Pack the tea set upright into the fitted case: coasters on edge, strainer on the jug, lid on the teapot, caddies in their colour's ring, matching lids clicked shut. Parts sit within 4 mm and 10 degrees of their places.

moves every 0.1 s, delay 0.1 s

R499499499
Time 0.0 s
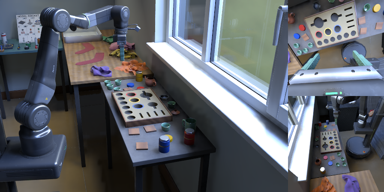C525 R474632657500600500509500400110e407569593

B501503501
B505510504
B510521508
B515531512
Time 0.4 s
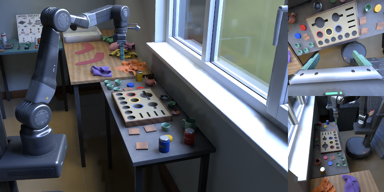C525 R474632663500600500510500401110e408569598

B519540516
B523547519
R500500500 B525553521
B527557522
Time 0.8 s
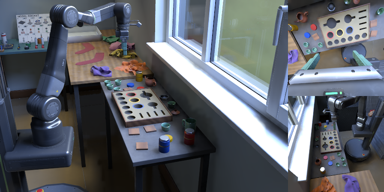C525 R476632690500600500516500401110e413569622

B528558523
B528558524
B526557523
B525553521
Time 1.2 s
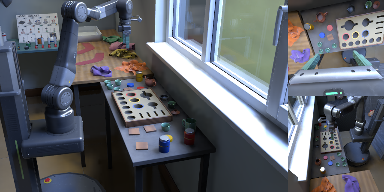C525 R475632725500600500523500403110e418569652

B522547519
B519540516
B515532513
B511523509
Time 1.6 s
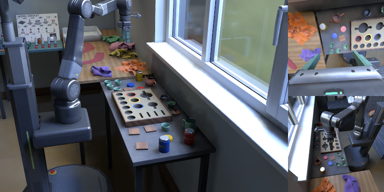C525 R473632749500600500528500404110e419569673

B506513505
hold
hold
hold
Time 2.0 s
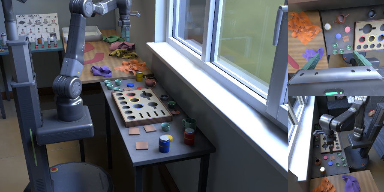C525 R472632753500600500529500404110e420569677

hold
hold
hold
hold
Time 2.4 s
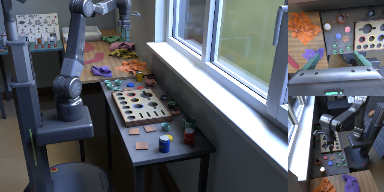C525 R472632753500600500529500404110e420569677

R500501499
R500506499e500507500
R499514499e500516500
R499521498e500521500
R500525499e500521500
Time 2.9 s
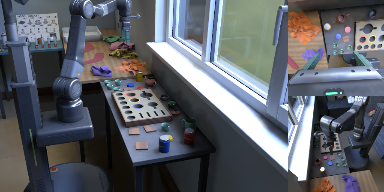C525 R472637753500600500529500404110e420575677

R500523499e500520501
R499519499e500520500
R499519499e500520500
R500519499e500520500
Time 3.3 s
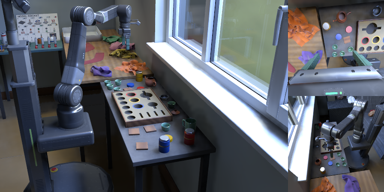C525 R472647753500600500529500404110e420584677

R500518499e500520500
R500515498e500520500
R499510499e500517500
hold
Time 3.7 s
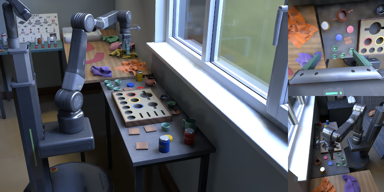C525 R472655753500600500529500404110e420592677

hold
hold
R500500498
hold
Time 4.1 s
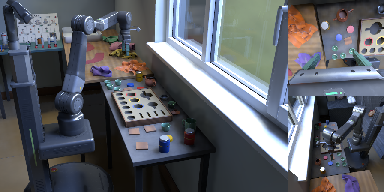C525 R472655753500600500529500404110e420592677

R498501499
R495504499
R491512499500500500460
R487527499500500500460
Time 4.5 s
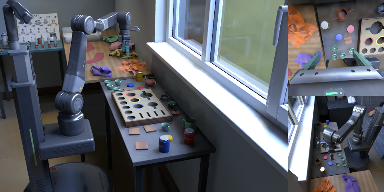C525 R471657753500600500529500404110e419592677

R484540499500500500460
R484545499
R485545499500500500462
R486545499
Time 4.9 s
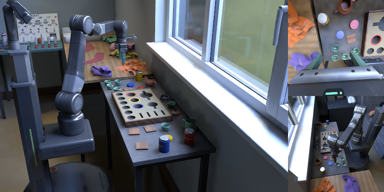C525 R464675753500600499529499404069e417592678

R487546499
R488545498
R490540498
R494528499
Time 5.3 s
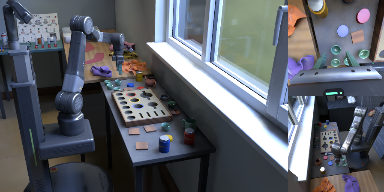C525 R459695753500600499529499404064e417595683

R497515499
R499506499
hold
hold
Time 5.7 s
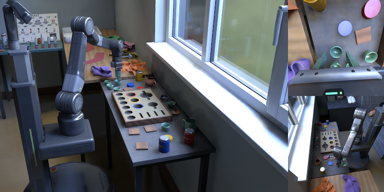C525 R458701753500600499529499404064e417595684

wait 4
R500498498
hold
hold
hold
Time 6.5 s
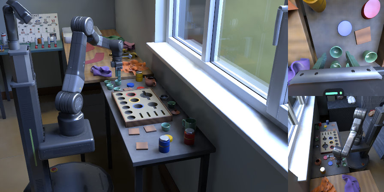C525 R458701752500600499529499404064e417595684

R500508498
R500515498500501499500
R500517498
R500514499501500500471
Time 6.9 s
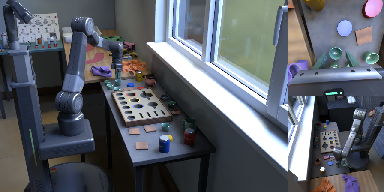C525 R458705752501600499528499404064e418597686

R500509499
R500503499
R500500499
hold
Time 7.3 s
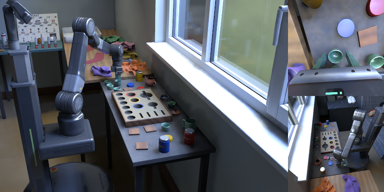C525 R458709752500600500528500404064e418597687

hold
hold
hold
hold
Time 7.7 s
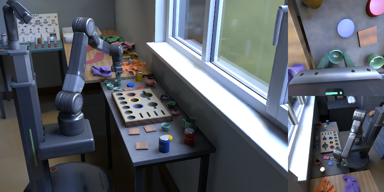C525 R458709752500600500528500404045e418597687

R500490497500500500490
R500481493
R502476477
R505476460
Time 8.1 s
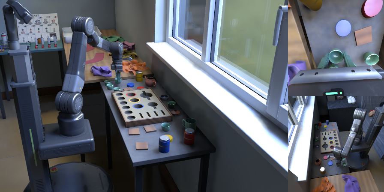C525 R459703748500600500528500404045e417594681

R506479450
R507484447
R507489446
R507491446
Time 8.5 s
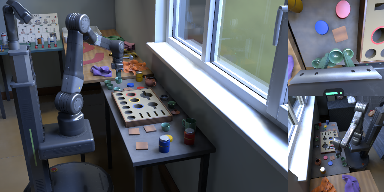C525 R462695725500600500528500404045e414587663

R507492446
R507494446
R507497445
R507499445
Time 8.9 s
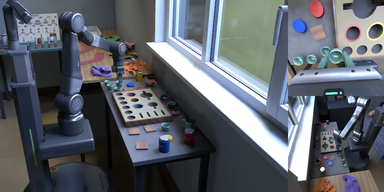C525 R465693702500600500528500404045e409583648

R507503447
R506507451
R505509465
R503510481
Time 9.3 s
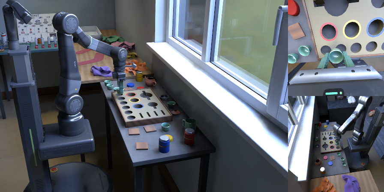C525 R468695682500600501528500404045e406582640

R501507493
hold
R500500500
hold
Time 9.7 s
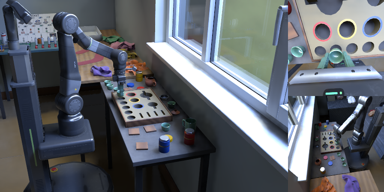C525 R468697680500600500528500404045e406582641

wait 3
R501500500
hold
R500500500
hold
hold
R500504500
R501508500
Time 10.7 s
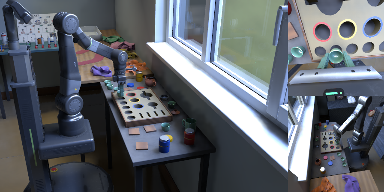C525 R469698680500600500528500404045e407582641

R501511500
R500511499
R499509499
R500507500500500500510
